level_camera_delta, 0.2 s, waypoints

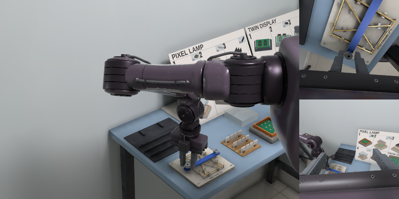R 428 528 1250, -81 37 46, 50 2 87, 110. L 122 945 1163, 0 100 0, 85 0 -52, 26. Base. Camera 991, 0 51 86, 100 0 0

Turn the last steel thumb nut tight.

R500500500 L500500500500448500500 B500500500
